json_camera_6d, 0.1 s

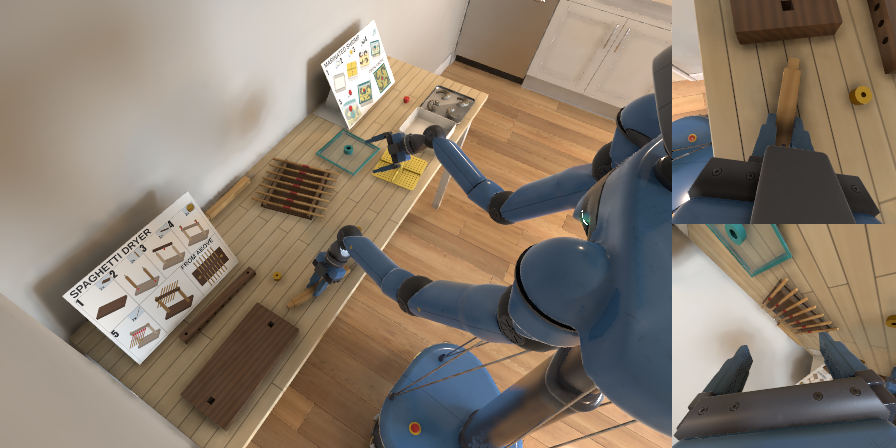R 130 -236 1462, -82 19 54, 26 96 7, 94. L -69 207 1350, -49 75 45, -60 -66 45, 23. Base. Camera 1234, 4 -59 -81
{"right": {"position": [0.130, -0.236, 1.462], "rotation": [0.508, -0.195, 0.839, 0.261, 0.963, 0.066], "gripper": 0.094}, "left": {"position": [-0.069, 0.207, 1.350], "rotation": [-0.633, 0.046, -0.772, -0.599, -0.660, 0.452], "gripper": 0.023}, "base": [0.000, 0.000, 0.000]}

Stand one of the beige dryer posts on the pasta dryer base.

{"right": {"position": [0.139, -0.226, 1.448], "rotation": [0.502, -0.199, 0.841, 0.267, 0.961, 0.068], "gripper": 0.094}, "left": {"position": [-0.069, 0.202, 1.342], "rotation": [-0.632, 0.052, -0.773, -0.603, -0.660, 0.448], "gripper": 0.000}, "base": [0.000, 0.000, 0.000]}
